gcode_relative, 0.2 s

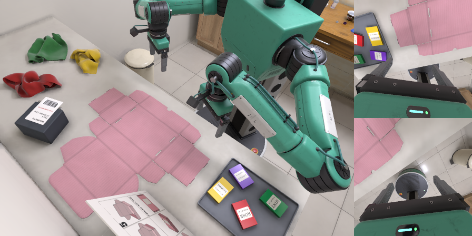R 488 -111 124, 0 0 -100, 0 -100 0, 110. L 474 277 165, 0 0 -100, 0 -100 0, 110. Base. Camera 795 606 737, -31 -52 -79, -89 44 6

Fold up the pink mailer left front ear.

T1 G91 G1 X-0.2 Y-0.3 Z0.1
T2 G91 G1 X-0.2 Y-0.3 Z0.2
M100 (base) 1.6 -25.6 3.9
